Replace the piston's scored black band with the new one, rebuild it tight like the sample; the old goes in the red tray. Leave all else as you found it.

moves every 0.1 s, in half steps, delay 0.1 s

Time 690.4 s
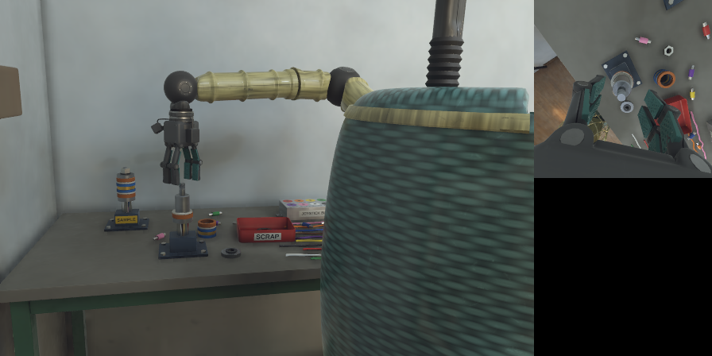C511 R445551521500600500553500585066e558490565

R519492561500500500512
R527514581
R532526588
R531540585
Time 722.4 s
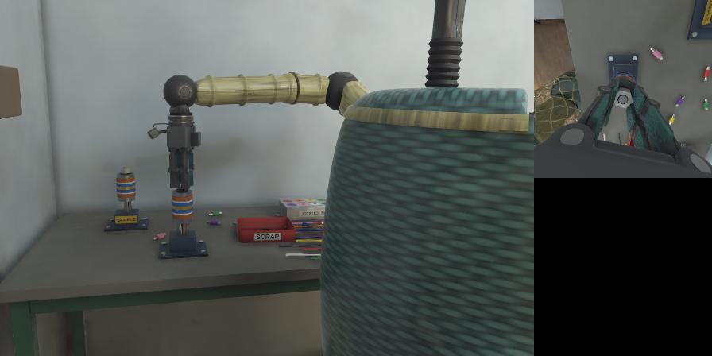C511 R445555520500600500509500600024e557493566

R501500498500588500500
R501500498500602500500
R501500498500604500500
R499500497500604500500
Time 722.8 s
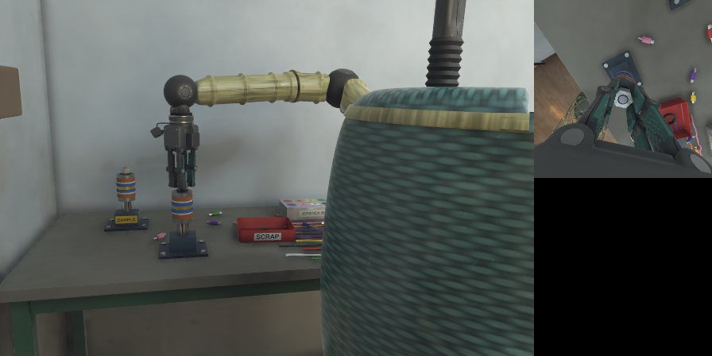C511 R445555520500600500558500581024e557491565

R499500497500604500500
R499500497500604500500
R499500497500602500500
R499500497500602500500e500480491
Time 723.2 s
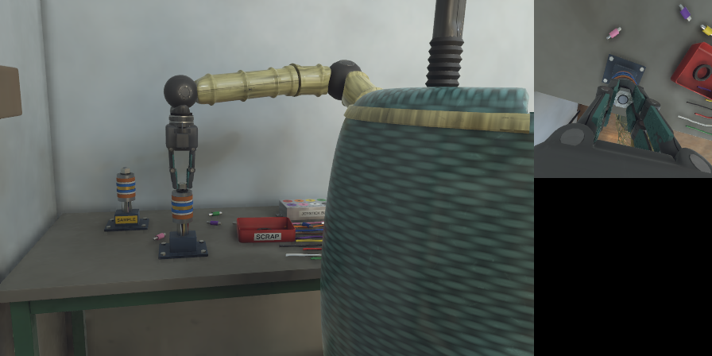C511 R445555520500600500599500515024e558485563

R499500497500604500500
R499500497498604499500
R499500497498604499500
R499500497500604500500
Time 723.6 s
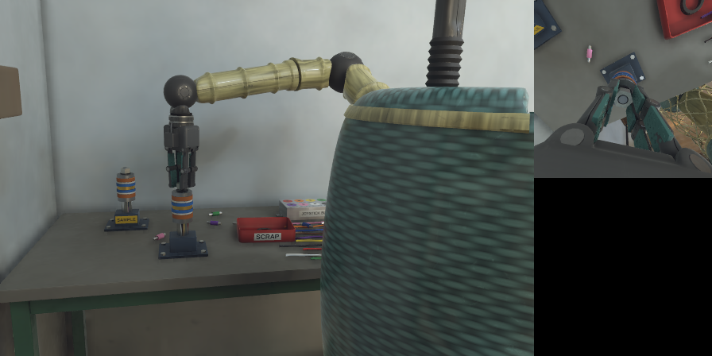C511 R445556520500600500573500432024e558477559

R499500497500602500500
R499500497500602500500
R499500497500604500500
R499500497498604499500
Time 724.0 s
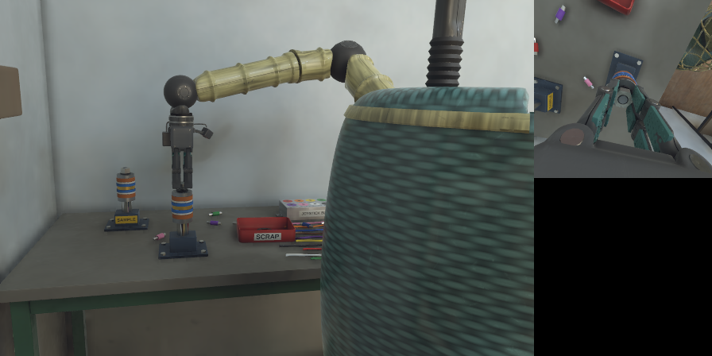C511 R445556520500600500503500400024e557470555

R499500497498604499500
R499500497500604500500
R499500497500606500500
R499500497500608500500
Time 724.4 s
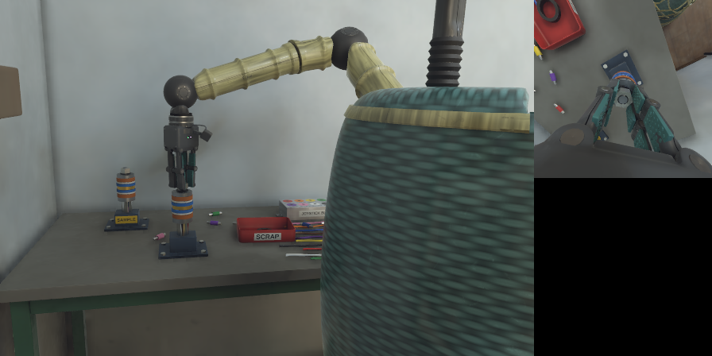C511 R445556520500600500430500429024e557461549

R499500497500608500500
R499500497500608500500
R499500497500608500500
R500500496500602500500
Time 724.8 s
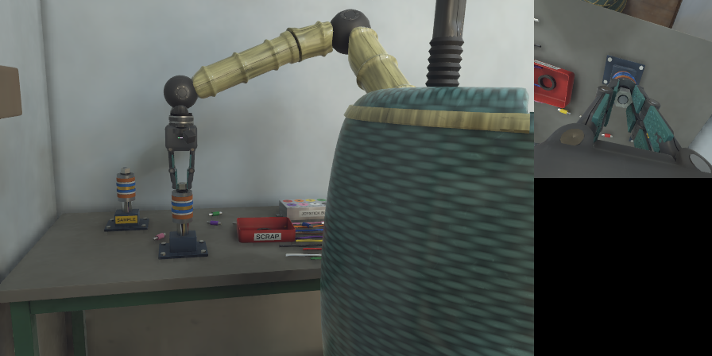C511 R445556520500600500400500493024e555453542

R500500496500584500500
R499500497498560499515
R499500497500532500500
R499500497
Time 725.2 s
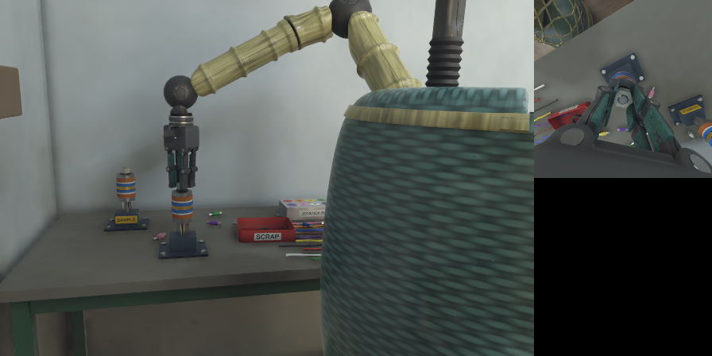C511 R445556520500600500416500555029e553445533

R499500497500500500500
R500498500500488500500
R500498500500448500500
R500500500500410500500
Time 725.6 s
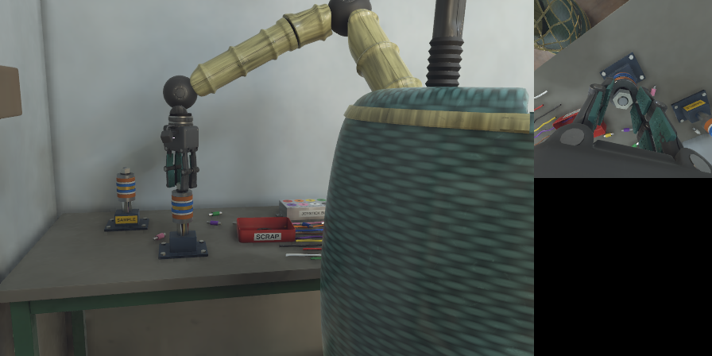C511 R445556520500600500417500555039e553444533

R499502502500394500500
R500500500500392500500
R501500498500392500500
R501500498500392500500
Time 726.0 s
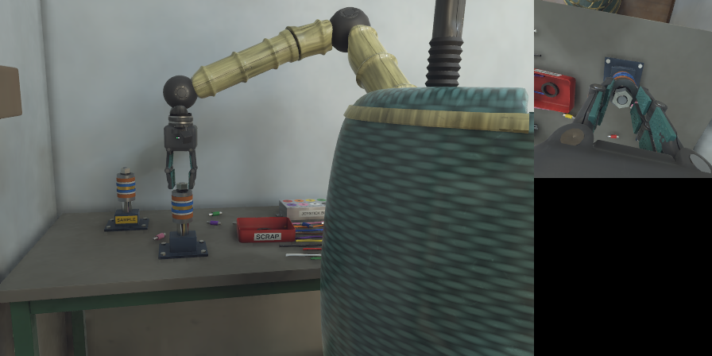C511 R445556520500600500401500483039e555454543

R500500500500392500500
R500500500500392500500
R500500500500394500500
R500500500500396500500
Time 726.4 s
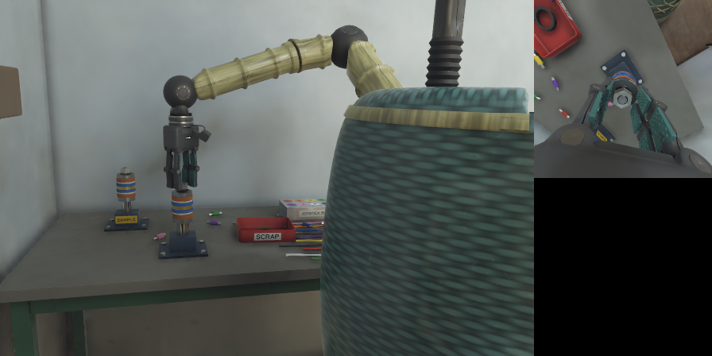C511 R445556520500600500455501411039e557467553

R498500499500398500500
R498500499500398500500
R500500500500396500500
R501500498500396500500
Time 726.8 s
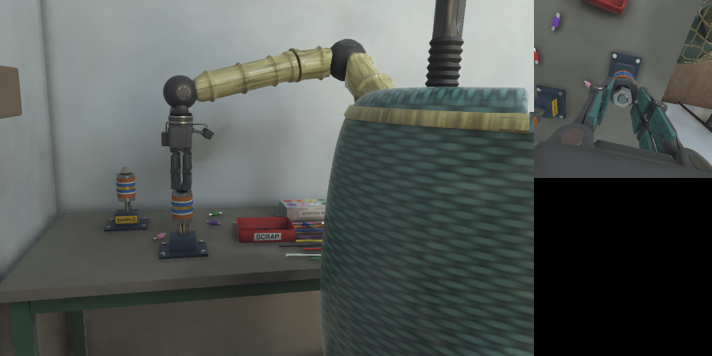C511 R445556520500600500532500405039e558475558

R501500498500398500500
R500500500500398500500e499538518
R500500500500396500500
R500500500500396500500
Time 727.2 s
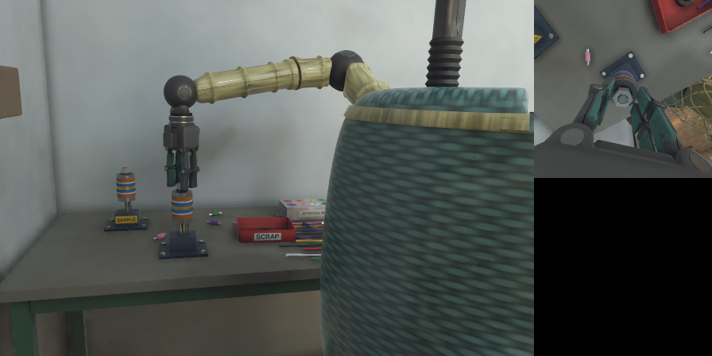C511 R445555520500600500585500448039e558480561

R501500498500396500500
R499500497500396500500
R498500499500398500500
R500500500500398500500
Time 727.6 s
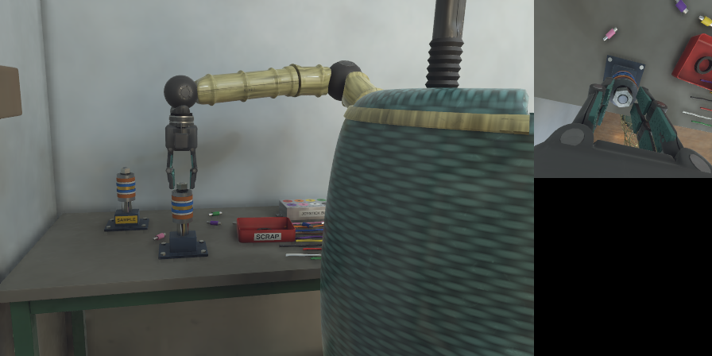C511 R445556520500600500594500535039e557488564

R501500498502396501500
R501500498502396501500
R498500499500404500500
R498500499500424500500
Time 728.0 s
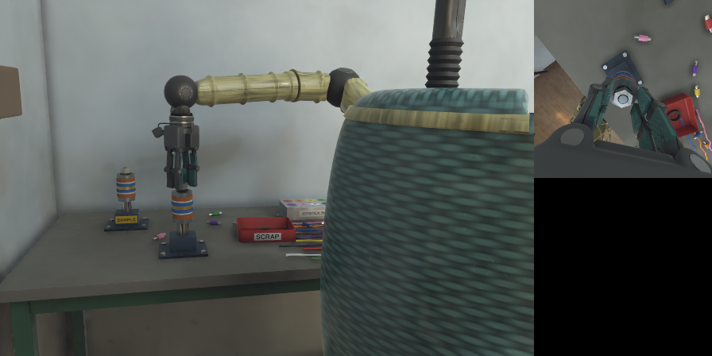C511 R445556520500600500542500591039e557493566

R500500500500446500500
R501500498500474500500
hold
hold
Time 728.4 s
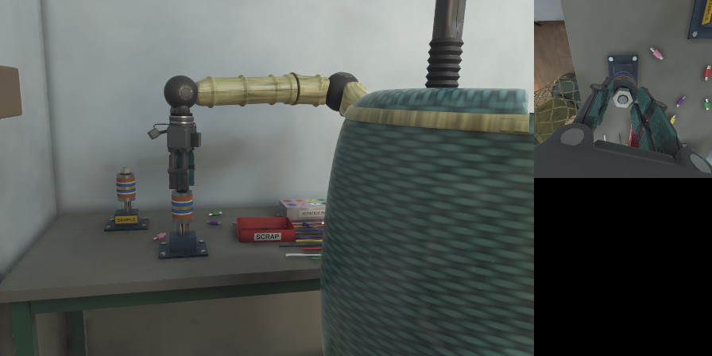C511 R445556520500600500509500600039e557494566

R500498500501500498481
R500498500
hold
hold
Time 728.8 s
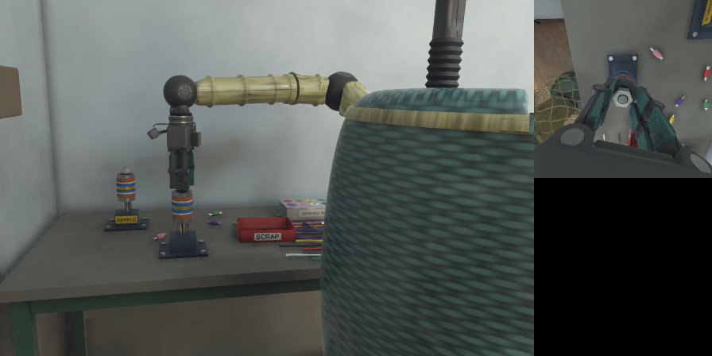C511 R445556520501600500509500600025e557494566

hold
R501500498500500500494
hold
hold
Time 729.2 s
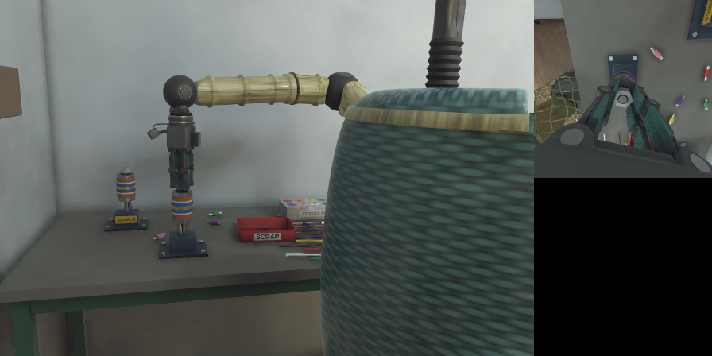C511 R445556520500600500509500600025e557494566

R501500498500544500500e502500501
R501500498500588500500
R501500498500602500500
R499500497500604500500
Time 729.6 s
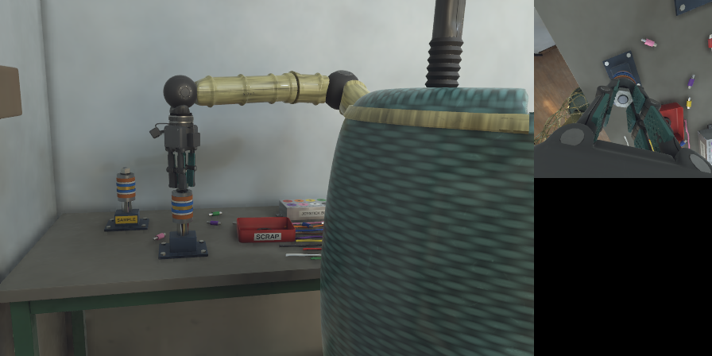C511 R445556520500600500550500586025e557493566

R499500497500604500500
R499500497500604500500
R501500498500602500500
R501500498500602500500
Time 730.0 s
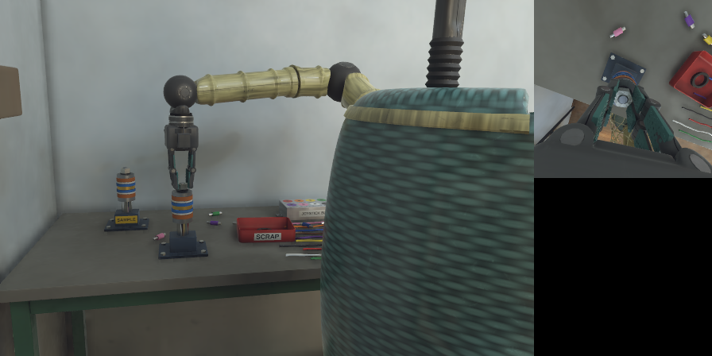C511 R445556520500600500599500515025e558485563

R499500497500604500500e500480491
R499500497500604500500
R499500497500604500500
R499500497500604500500
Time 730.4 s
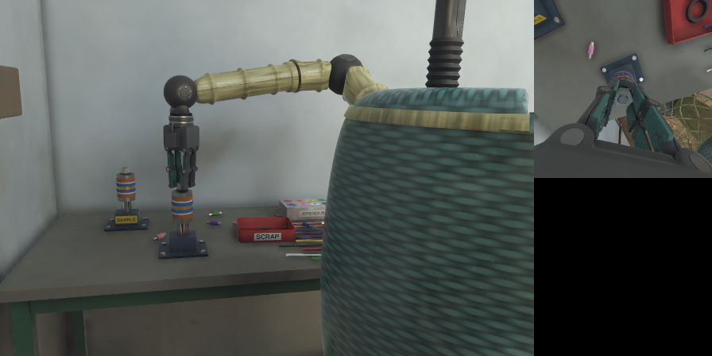C511 R445556520500600500585500448025e558482561

R499500497500602500500
R499500497500602500500
R499500497500604500500
R499502497500604500500
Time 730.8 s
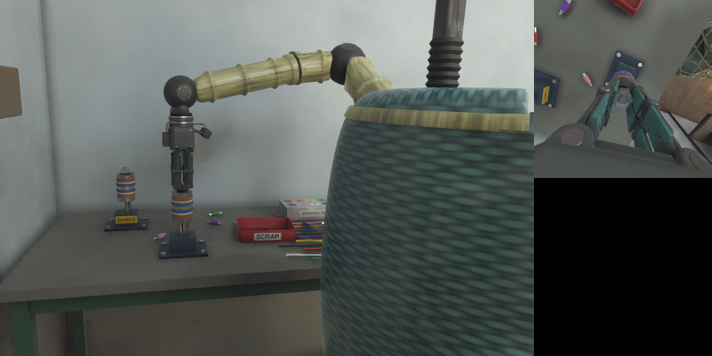C511 R445556520500600500523500403025e558474558

R499502497500604500500
R499502497500604500500
R499502497500604500500
R499502497498606499500
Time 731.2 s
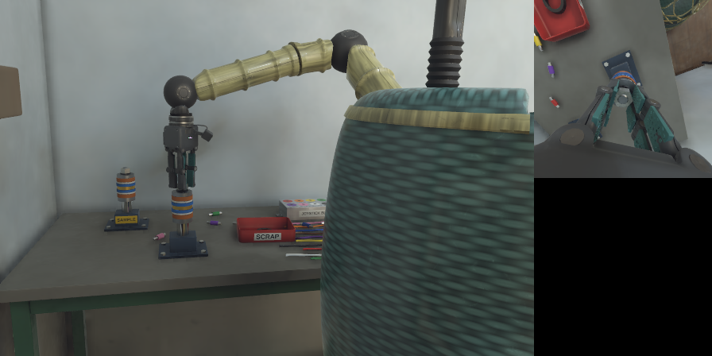C511 R445556520500600500438500422025e557464551

R499502497498608499500
R499502497500608500500e495460468
R500502496500608500500
R500502496500608500500
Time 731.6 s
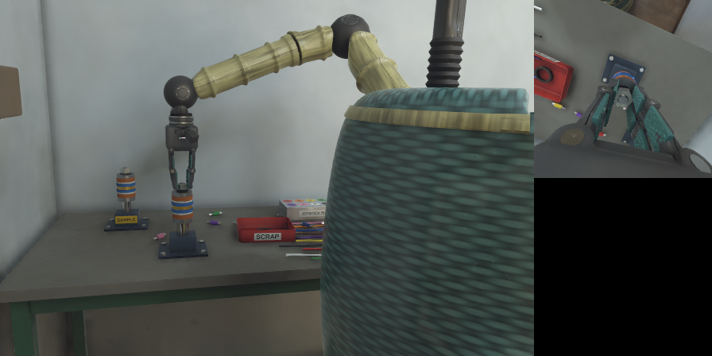C511 R445556520500600500400500493025e556455544

R500502496500604500500
R498502495500584500500
R498502495500560500515
R499502497498532499500
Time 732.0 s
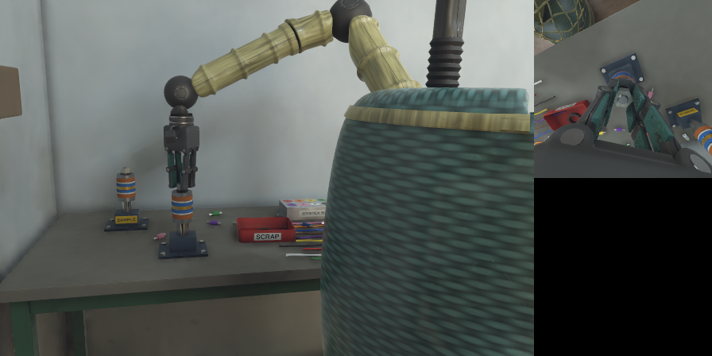C511 R445556520500600500414500551026e554448536

hold
hold
R500498500500488500500
R499498497502448501500
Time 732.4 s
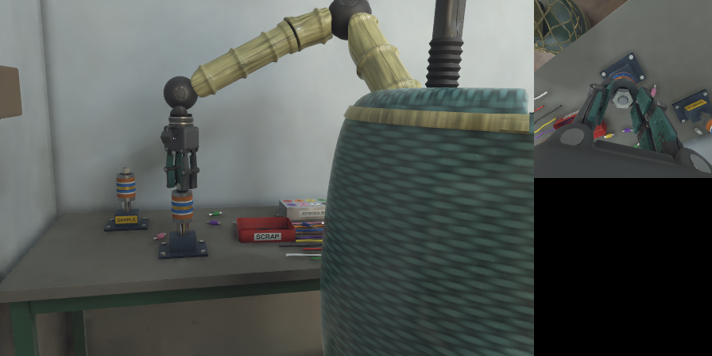C511 R445556520500600500418500557040e553446534

R499500497502410501500
R500500500500394500500
R501500503500392500500
R500500500500392500500
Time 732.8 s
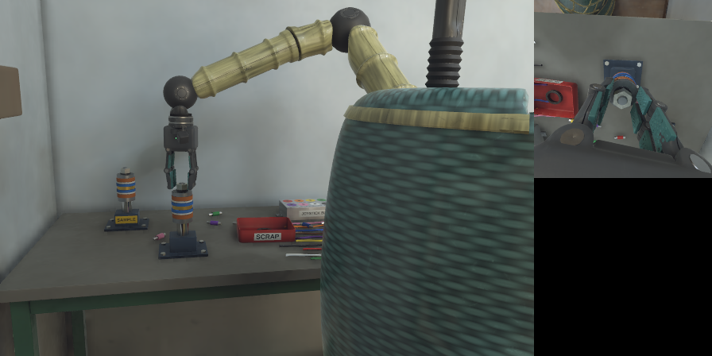C511 R445556520500600500400500493040e555453542

R499500497500392500500
R498500499500392500500
R500500500500392500500
R501500498500394500500
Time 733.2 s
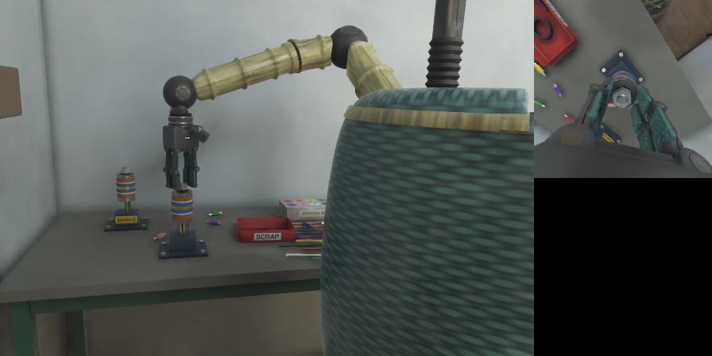C511 R445556520500600500446500416040e557466552

R501500498500396500500
R500500500500398500500
R500500500499398502500
R500500500500396500500
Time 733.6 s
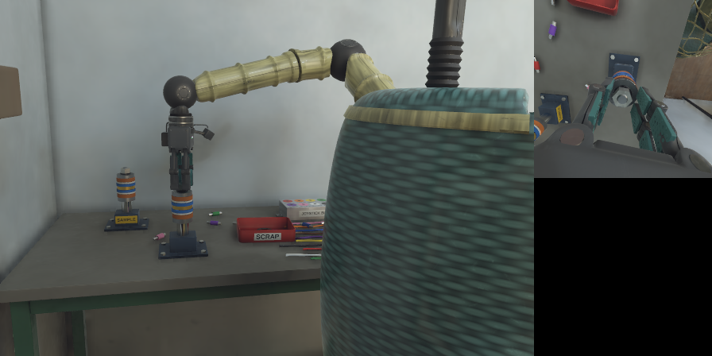C511 R445556520500600500523500403040e558474558

R501500498500396500500
R498500499500396500500
R498502499500398500500
R500500500500398500500
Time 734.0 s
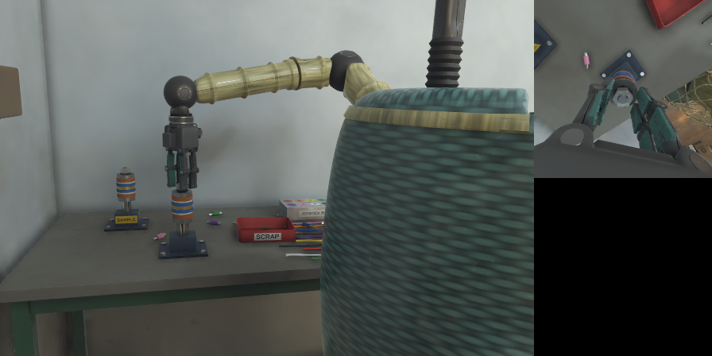C511 R445556520500600500580500440040e558479560

R501500498500396500500
R501500498500396500500
R498500499502398501500
R498500499502398501500e498530512
